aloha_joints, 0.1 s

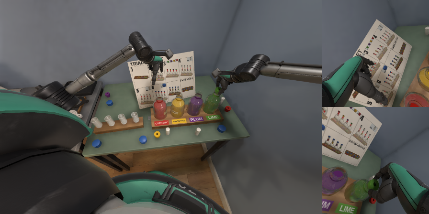R joints 105 28 -117 87 66 -42 53, 603 -57 185, 7 -5 -100, 93 36 5, 15, tips 16 25 124, 17 66 126, 6 45 62, -10 43 56, -22 42 51. L joints 46 55 -36 111 44 -81 42, 533 261 225, 1 0 -100, -100 -7 -1, 71, tips 15 12 123, 15 -105 124, 6 -44 81, -10 -40 74, -21 -37 71. Torso joints 308. Base. Head 25 48. Camera 98 33 568, 56 28 -78, 42 -91 -3
[0.801, 0.954, -0.628, 1.937, 0.765, -1.420, 0.732, 0.74, 0.015, 0.012, 0.123, 0.015, -0.105, 0.124, 0.006, -0.044, 0.081, -0.010, -0.040, 0.074, -0.021, -0.037, 0.071, 1.840, 0.494, -2.036, 1.527, 1.155, -0.740, 0.925, 0.16, 0.016, 0.025, 0.124, 0.017, 0.066, 0.126, 0.006, 0.045, 0.062, -0.010, 0.043, 0.056, -0.022, 0.042, 0.051, 0.308, 0.000, 0.000, 0.000, 0.431, 0.833]

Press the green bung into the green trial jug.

[0.803, 0.952, -0.629, 1.934, 0.765, -1.420, 0.731, 0.74, 0.015, 0.012, 0.123, 0.016, -0.105, 0.124, 0.006, -0.043, 0.075, -0.010, -0.040, 0.070, -0.021, -0.039, 0.061, 1.838, 0.495, -2.037, 1.527, 1.148, -0.737, 0.929, 0.00, 0.019, 0.055, 0.113, 0.021, 0.034, 0.112, 0.006, 0.045, 0.062, -0.010, 0.043, 0.056, -0.021, 0.042, 0.051, 0.308, 0.000, 0.000, 0.000, 0.430, 0.833]
